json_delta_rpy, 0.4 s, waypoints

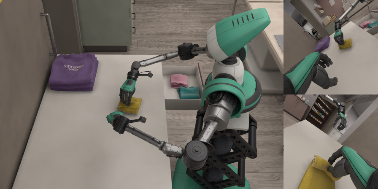R 544 26 863, 3 40 -92, 3 92 40, 4, tips 12 36 124, 21 54 126, 9 55 127, -13 49 122, -27 49 110. L 505 313 975, 11 -18 -98, -50 84 -21, 46, tips 15 -16 124, 21 -77 125, 4 -77 125, -13 -78 122, -27 -80 109. Base. Camera 134 1310 2139, 19 -72 -67, -97 -26 1

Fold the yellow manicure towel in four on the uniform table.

{"right": {"position": {"x": 0.1, "y": -24.8, "z": -9.7}, "rotation": {"roll": 6.8, "pitch": 0.1, "yaw": -0.1}, "grip": 0.00, "thumb": {"thumb_x": 8.7, "thumb_y": 40.4, "thumb_z": -21.9}, "index": {"index_x": -1.4, "index_y": -23.4, "index_z": -11.3}, "middle": {"middle_x": -4.0, "middle_y": -16.4, "middle_z": -8.9}, "ring": {"ring_x": 1.7, "ring_y": -6.7, "ring_z": -3.4}, "little": {"little_x": 0.1, "little_y": 0.0, "little_z": 0.0}}, "left": {"position": {"x": 0.0, "y": 0.1, "z": -0.4}, "thumb": {"thumb_x": -0.1, "thumb_y": -0.3, "thumb_z": 0.0}, "index": {"index_x": 0.3, "index_y": -0.6, "index_z": -0.2}, "middle": {"middle_x": 0.0, "middle_y": -0.7, "middle_z": 0.0}, "ring": {"ring_x": 0.0, "ring_y": -0.2, "ring_z": 0.0}, "little": {"little_x": -0.3, "little_y": -0.1, "little_z": -0.1}}, "base": {"forward": 0.1, "left": 0.0, "turn_left": 0.0}}
